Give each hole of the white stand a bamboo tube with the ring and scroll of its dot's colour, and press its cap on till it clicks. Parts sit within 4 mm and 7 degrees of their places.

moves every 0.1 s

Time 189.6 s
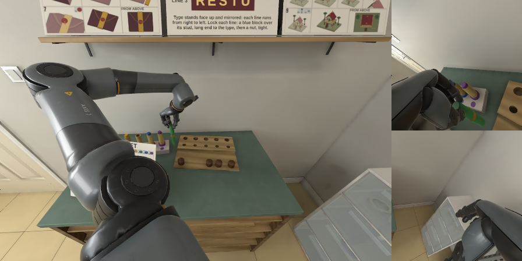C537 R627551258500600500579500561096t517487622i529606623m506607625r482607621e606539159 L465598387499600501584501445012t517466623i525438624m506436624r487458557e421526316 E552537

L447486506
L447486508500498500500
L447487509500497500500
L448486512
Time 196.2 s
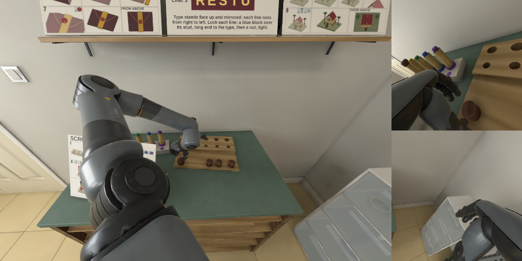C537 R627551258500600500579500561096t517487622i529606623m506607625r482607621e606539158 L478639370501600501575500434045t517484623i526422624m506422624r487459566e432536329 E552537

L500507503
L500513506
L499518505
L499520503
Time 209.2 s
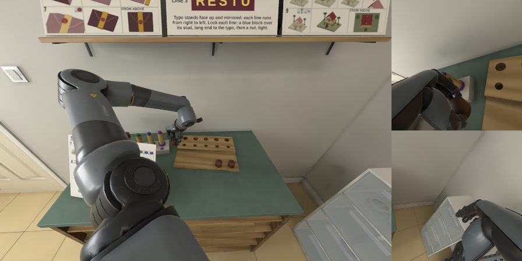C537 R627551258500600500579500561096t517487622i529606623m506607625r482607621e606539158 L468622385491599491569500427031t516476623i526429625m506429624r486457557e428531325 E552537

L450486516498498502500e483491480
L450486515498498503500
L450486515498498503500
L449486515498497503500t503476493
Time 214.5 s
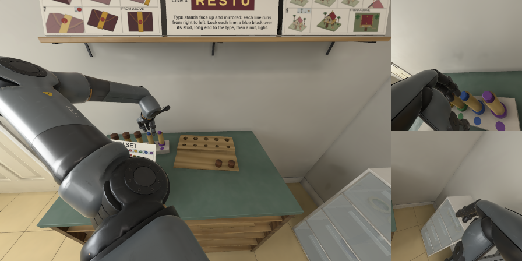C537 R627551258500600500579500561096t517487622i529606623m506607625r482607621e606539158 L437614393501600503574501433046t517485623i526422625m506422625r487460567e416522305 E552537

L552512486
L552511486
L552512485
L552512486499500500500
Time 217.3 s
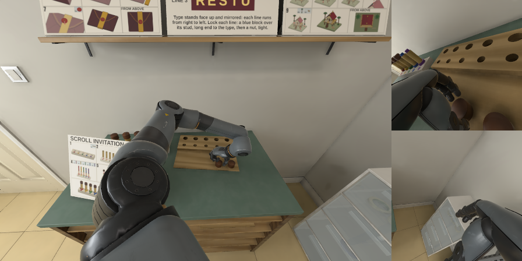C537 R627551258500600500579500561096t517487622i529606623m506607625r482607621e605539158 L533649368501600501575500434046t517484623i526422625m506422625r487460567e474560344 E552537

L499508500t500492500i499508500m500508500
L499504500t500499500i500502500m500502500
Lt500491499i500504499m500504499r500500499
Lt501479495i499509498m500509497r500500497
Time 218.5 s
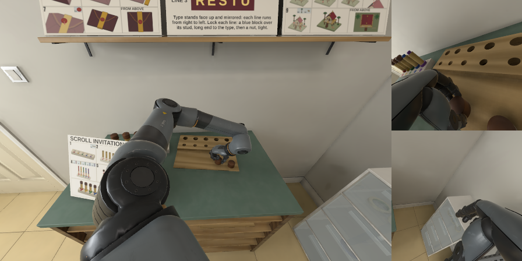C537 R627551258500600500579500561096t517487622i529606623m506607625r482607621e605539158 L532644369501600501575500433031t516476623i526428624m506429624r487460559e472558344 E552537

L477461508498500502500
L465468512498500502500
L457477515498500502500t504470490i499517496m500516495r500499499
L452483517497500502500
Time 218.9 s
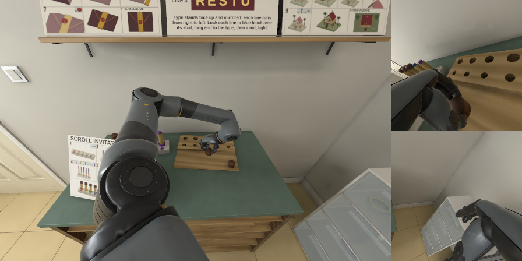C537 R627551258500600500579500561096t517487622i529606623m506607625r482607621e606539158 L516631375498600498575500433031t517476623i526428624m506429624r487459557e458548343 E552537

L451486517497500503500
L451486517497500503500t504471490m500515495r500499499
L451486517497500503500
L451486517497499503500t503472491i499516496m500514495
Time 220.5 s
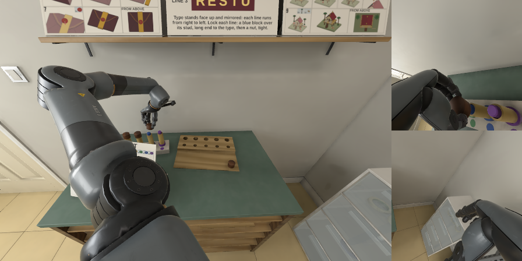C537 R627551258500600500579500561096t517487622i529606623m506607625r482607621e606539158 L431609404484597481575500434031t517476623i526428624m506429624r486457556e424528319 E552537

L489511505
L497511501
L500506500
hold
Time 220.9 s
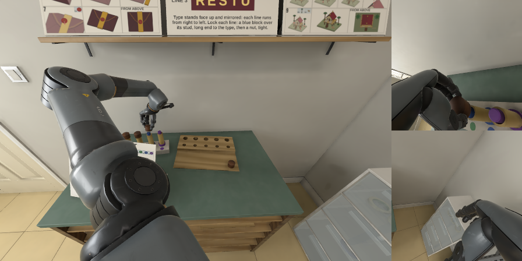C537 R627551258500600500579500561096t517487622i529606623m506607625r482607621e605539158 L430613404484597481575500433031t517476623i526428624m506429624r486457556e424529320 E552537

hold
hold
L500500500
L500502500
L499510499
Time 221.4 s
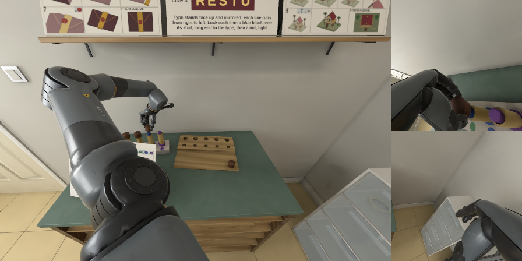C537 R627551258500600500579500561096t517487622i529606623m506607625r482607621e606539158 L429613404483597482575500433031t517476623i526428624m506429624r486457556e424529321 E552537

L499517499
L500516500
L500511500
L500505500
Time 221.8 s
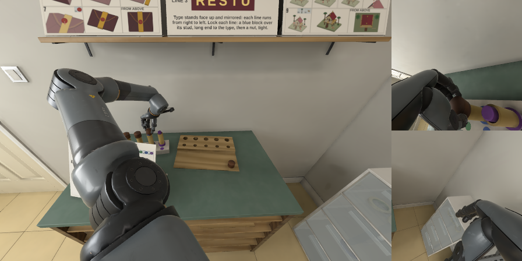C537 R627551258500600500579500561096t517487622i529606623m506607625r482607621e606539158 L429620404484597481575500433031t517476623i526428624m506429624r486457556e426531322 E552537

hold
L498500497
L496501495500500499500
L495501495505500495500
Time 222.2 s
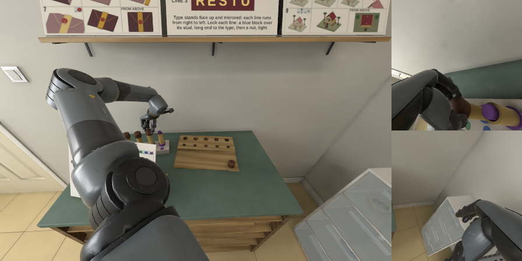C537 R627551258500600500579500561096t517487622i529606623m506607625r482607621e605539158 L429620403484597482575500433031t517476623i526428624m506429624r486457556e425530322 E552537

L495501496510500491500
L496501496513500489500
L497501496512500489500
L499501498507500493500
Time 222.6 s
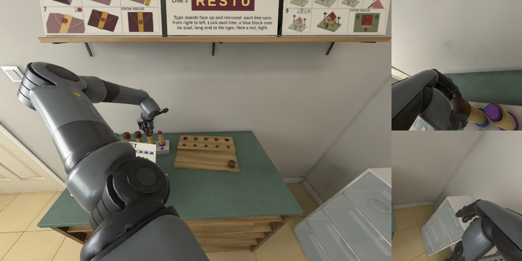C537 R627551258500600500579500561096t517487622i529606623m506607625r482607621e606539159 L428621402499600498574500433031t517476623i526428624m506429624r486457556e421526315 E552537

L501502501
hold
L501501501500500500500
hold
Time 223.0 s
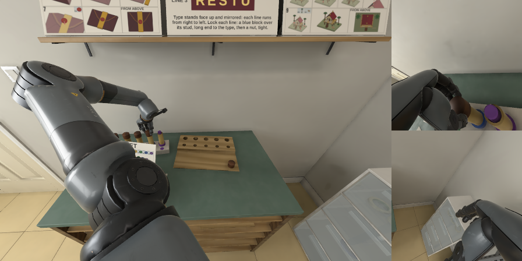C537 R627551258500600500579500561096t517487622i529606623m506607625r482607621e605539158 L428622402501600500575500433031t517476623i526428624m506429624r486457556e420526314 E552537

hold
hold
hold
L500501500t501486497i499508499m500507498
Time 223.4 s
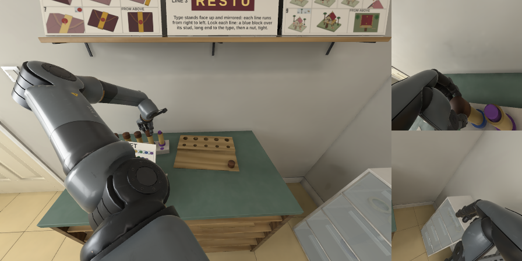C537 R627551258500600500579500561096t517487622i529606623m506607625r482607621e606539158 L428622402501600500574500433031t517476623i526428624m506429624r486457556e420526314 E552537

L500502500t499500500i500501500m500501500
Lt500501500i500499500m500499500
Lt500501500i500498500m500498500
Lt501501500i500498500m500498500
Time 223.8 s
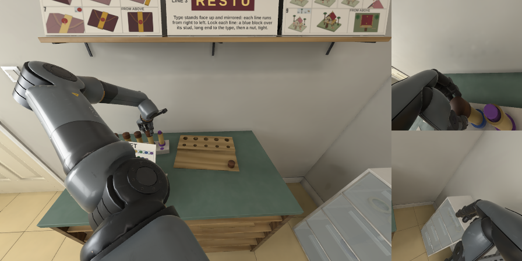C537 R627551258500600500579500561096t517487622i529606623m506607625r482607621e606539158 L428622402501600500574500433035t517479623i526426625m506427624r486457556e420526314 E552537

Lt500502500i500497500m500498500
Lt500507500i501494500m500494500r500501504
L500498500t500506500m500495500r500501505
L500488500t500504500i500498500m500497500r500500506
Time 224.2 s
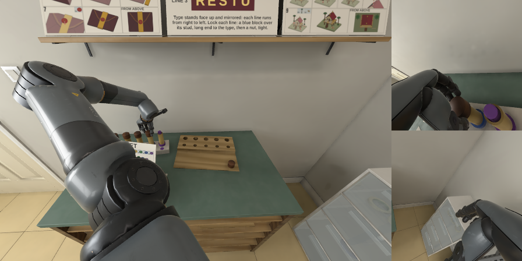C537 R627551258500600500579500561096t517487622i529606623m506607625r482607621e606539158 L428622402501600500574500433046t517484624i526421625m506422624r487458559e420526314 E552537

L501476499i500501500r500501505e493496488
L508464497r500501505e492495485
L516460494e494494486
L531474490r500501502e498496494
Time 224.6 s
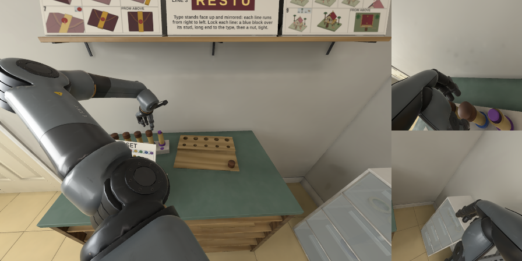C537 R627551258500600500579500561096t517487622i529606623m506607625r482607621e606539159 L431608401501600501575500433047t517485623i526422625m506421624r487459566e418523308 E552537

L544493487e502500504
L550506487e506504512
L551512486
L549514485
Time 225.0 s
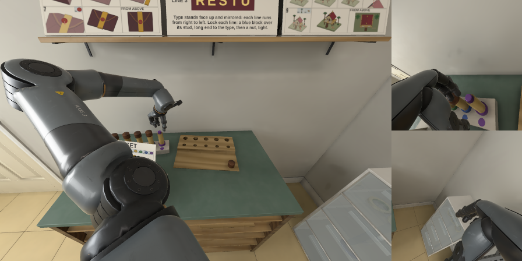C537 R627551258500600500579500561096t517487622i529606623m506607625r482607621e605539158 L452608395501600501575500433047t517485623i526422625m506421624r487460566e420524312 E552537

L549514485
L550513485
L550513485
L549514485
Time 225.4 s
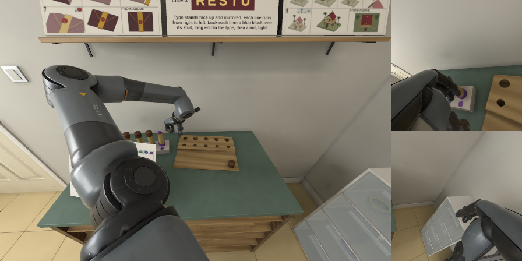C537 R627551258500600500579500561096t517487622i529606623m506607625r482607621e606539159 L474614388501600501575500433047t517485623i526422625m506421624r487460566e426529323 E552537

L550514485
L550513485
L549513485
L549513485
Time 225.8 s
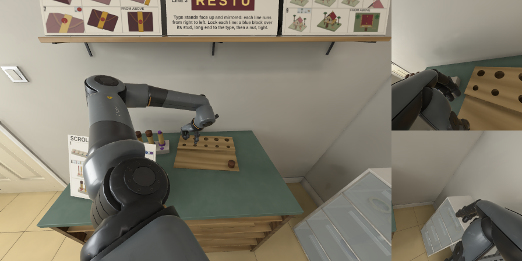C537 R627551258500600500579500561096t517487622i529606623m506607625r482607621e606539158 L496620382501600501575500433047t517485623i526422625m506421624r487460566e438537334 E552537

L550514485500500501500e536518521
L550514485
L550513485
L549513485
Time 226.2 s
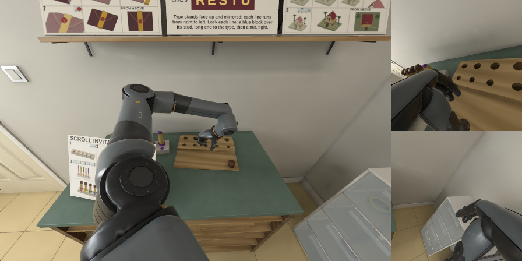C537 R627551258500600500579500561096t517487622i529606623m506607625r482607621e605539158 L518626375500600500575500434047t517485623i526422625m506421624r487460566e455546342 E552537

L549513485
L549513485
L549514485
L546514486
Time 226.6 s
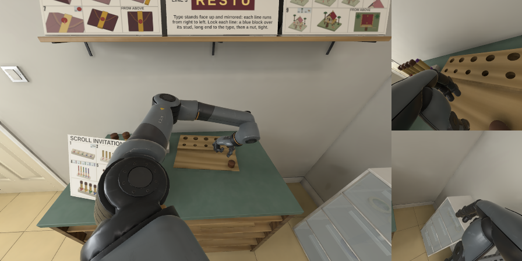C537 R627551258500600500579500561096t517487622i529606623m506607625r482607621e606539158 L540632368500600500575500434047t517485623i526422625m506421624r487460566e475555344 E552537

L540515488
L525517492
L509517497501501499500
L501510500
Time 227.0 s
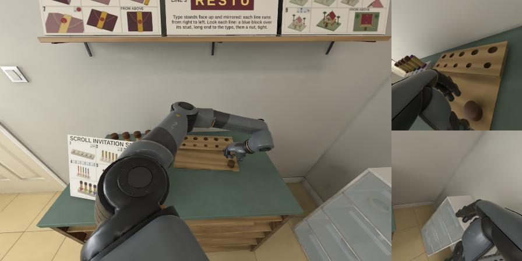C537 R627551258500600500579500561096t517487622i529606623m506607625r482607621e605539159 L551639365500600501575500433047t517485623i526422625m506421624r487460566e487561343 E552537

L499503500
hold
hold
L501507503
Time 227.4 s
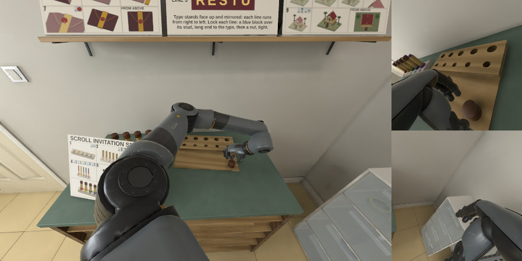C537 R627551258500600500579500561096t517487622i529606623m506607625r482607621e606539159 L551640365501600501574500433047t517485623i526422625m506421624r487460566e487561343 E552537

L501514507
L500518507
L500519504
L500517501
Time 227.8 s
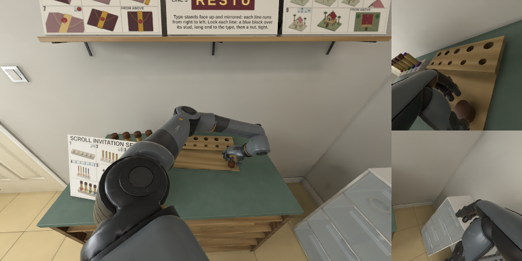C537 R627551258500600500579500561096t517487622i529606623m506607625r482607621e606539158 L552647367500600501574500433047t517485623i526422625m506421624r487460566e489564342 E552537

L500512500t500497500i500503500m500503500
L500507499t500492500i499508500m500508500
L500503500t500495500i499505500m500506500
L500501500t501491499i500504499m500504499r500500499
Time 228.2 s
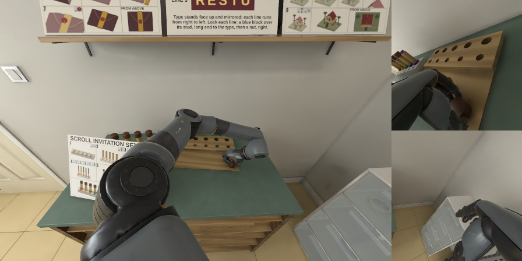C537 R627551258500600500579500561096t517487622i529606623m506607625r482607621e605539159 L552651367501600501574500433036t517480624i526427625m506428624r487460566e490566341 E552537

Lt502480495i499509498m500508497r500500497
Lt503468490i499515496m500513495
Lt503469489i499517496m500514495r500500497
Lt503469490i499519496m500516495r500500497
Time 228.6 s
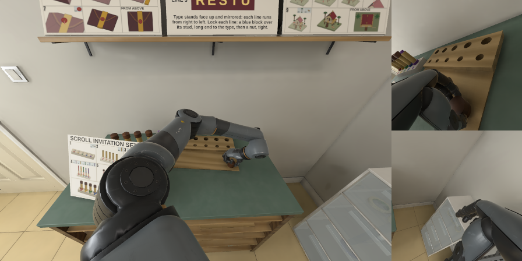C537 R627551258500600500579500561096t517487622i529606623m506607625r482607621e605539159 L552651367501600501574500433031t517475623i526428624m506428624r487460563e490566341 E552537

hold
L499498500t503469489r500500497
L496490502t503469489r500500497
L490481504499500501500t503471490i499516495m500514495
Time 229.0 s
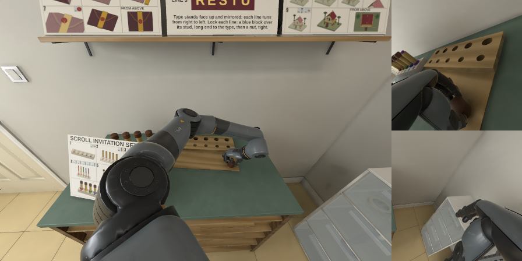C537 R627551258500600500579500561096t517487622i529606623m506607625r482607621e605539158 L551649367501600501574500433031t516476623i526429625m506429624r487460560e489565342 E552537

L475479509498500501500t503472491i499515496m500513496r500499498
L461481515498500502500t503473492
L454482518497500502500t503474492r500499499
L452483518497500502500i499514496m500512496r500499499
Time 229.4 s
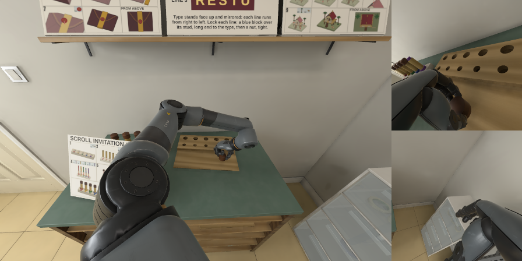C537 R627551258500600500579500561096t517487622i529606623m506607625r482607621e606539159 L536640373498600498574500433031t516476623i526429625m506429624r487459558e475558344 E552537

L453483517497499503500
L453482517497499503500t503475492r500499499
L453482518497500503500r500499499
L453482518497500503500t503474492
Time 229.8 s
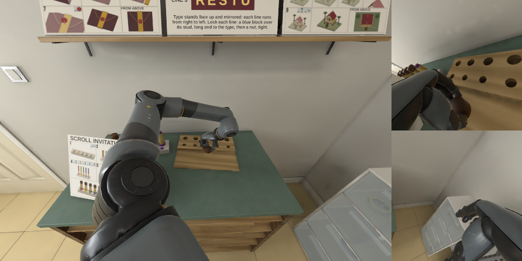C537 R627551258500600500579500561096t517487622i529606623m506607625r482607621e605539159 L515633381495600494574500433031t516476623i526429624m506429624r486458557e458550343 E552537

L453482518497500502500m500513496
L453482518498500502500
L454482518498500503500
L453482518497499503500
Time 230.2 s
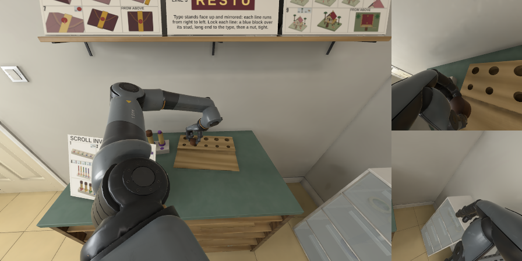C537 R627551258500600500579500561096t517487622i529606623m506607625r482607621e606539158 L494625389491599490574500433031t516476623i526429624m506429624r486457556e444542338 E552537

L453482518497499502500
L453482518498500502500
L454482518498500502500
L453482518497500503500
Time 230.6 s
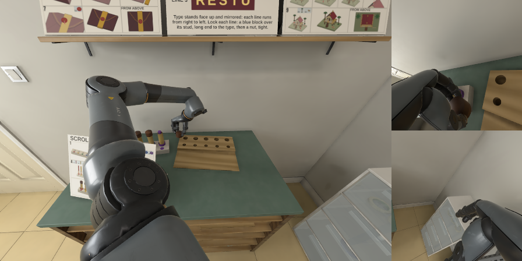C537 R627551258500600500579500561096t517487622i529606623m506607625r482607621e606539158 L473617397488598486575500433031t516476623i526429624m506429624r486457556e435536332 E552537

L453482518
L454483517498500502500
L455485517498500502500
L460489515498500502500
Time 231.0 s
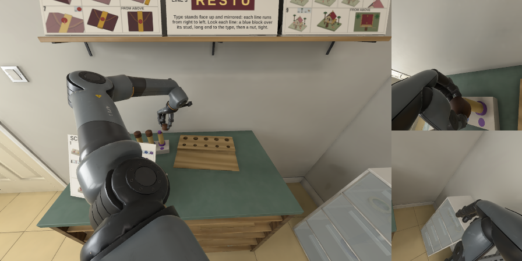C537 R627551258500600500579500561096t517487622i529606623m506607625r482607621e606539159 L453610405485597483574500433031t516476623i526429624m506429624r486457556e430532327 E552537

L474500510
L489511504500500501500
L497511501
L500505500
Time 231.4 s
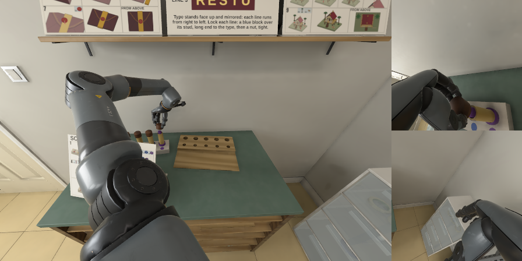C537 R627551258500600500579500561096t517487622i529606623m506607625r482607621e606539158 L445612407483597481574500433031t516476623i526429624m506429624r486457556e430533327 E552537

L500501500
hold
hold
hold
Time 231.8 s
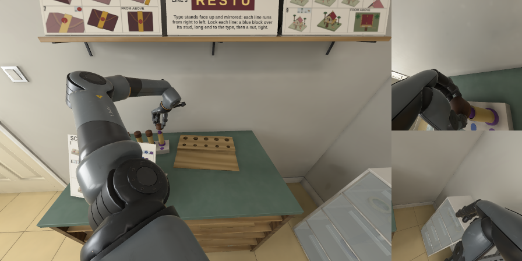C537 R627551258500600500579500561096t517487622i529606623m506607625r482607621e606539159 L445612407483597482575500433031t516476623i526429624m506429624r486457556e430533327 E552537

L500510499
L500518499500500499500
L500516499
L500510500
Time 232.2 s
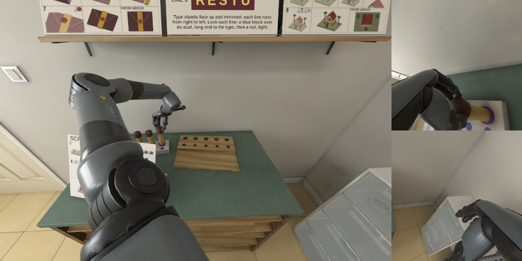C537 R627551258500600500579500561096t517487622i529606623m506607625r482607621e606539158 L445619407484597481575500433031t516476623i526429624m506429624r486457556e430534328 E552537

L500505500
L500502499
L498501497
L496500495501500499500
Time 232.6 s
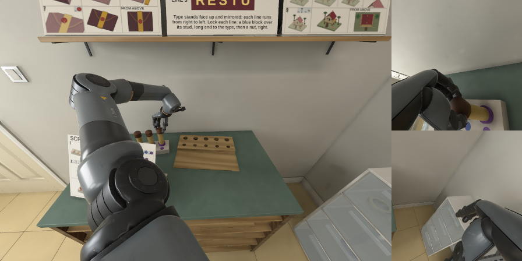C537 R627551258500600500579500561096t517487622i529606623m506607625r482607621e605539158 L445620406484597482575500433031t516476623i526429624m506429624r486457556e430534328 E552537

L495501495506500495500
L495501496511500491500
L496502496512500489500
L497503496511500489500t504473492
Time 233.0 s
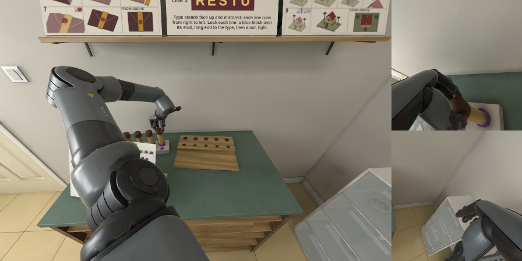C537 R627551258500600500579500561096t517487622i529606623m506607625r482607621e606539159 L444620406497600497574500433031t517476623i526429624m506429624r486457556e426529323 E552537

L499505498507500493500
L501506501
L502506501500500499500
L501506501
